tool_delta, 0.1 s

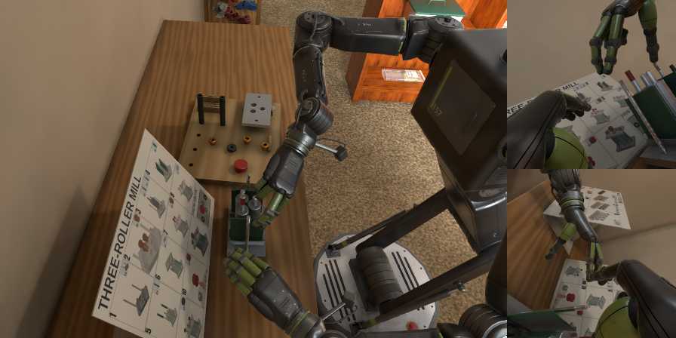R 54 656 483, -54 83 -12, -8 -20 -98, 96, tips 15 -12 123, 24 103 125, 6 106 125, -10 40 66, -21 39 59. L 30 732 358, -54 60 59, 48 80 -36, 96, tips 15 12 123, 21 -106 124, 4 -106 125, -13 -107 122, -28 -104 102. Base. Camera 839, 4 74 67, 100 -5 0

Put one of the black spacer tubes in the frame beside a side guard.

R500500500500500500500t500501501i500501499m500500500r500500500l500501499 L500500500t500500500i500500500m500500500 B500500500
